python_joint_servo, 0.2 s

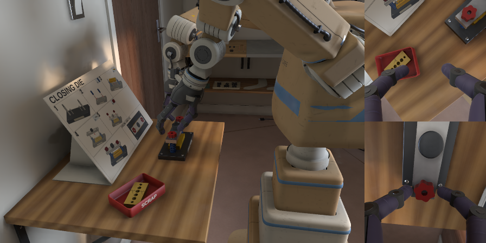R joints 107 -4 -111 71 -73 21 160, 433 -69 867, 0 0 -100, 100 9 0, 33, tips 0 -26 146, 0 24 147. L joints 136 26 -124 134 -54 -7 -119, 394 181 950, 43 -12 -90, -62 -76 -20, 44, tips 0 31 146, 0 -30 147. Torso joints 437. Base. Camera 211 863 1301, 20 -88 -43, -98 -20 -4
right.servo_j([1.865, -0.066, -1.945, 1.239, -1.279, 0.366, 2.791])
right.gripper.move(0.033)
right.move_thumb(0.000, -0.026, 0.146)
right.move_index(0.000, 0.024, 0.147)
left.servo_j([2.372, 0.450, -2.163, 2.335, -0.937, -0.114, -2.078])
left.gripper.move(0.044)
left.move_thumb(0.000, 0.031, 0.146)
left.move_index(0.000, -0.030, 0.147)
torso.move(0.437)
base.move(0.000, 0.000, 0.000)

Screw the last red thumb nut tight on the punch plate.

right.servo_j([1.865, -0.067, -1.946, 1.238, -1.279, 0.367, 2.790])
right.gripper.move(0.044)
right.move_thumb(0.000, -0.031, 0.146)
right.move_index(0.000, 0.031, 0.147)
base.move(0.000, 0.000, 0.001)
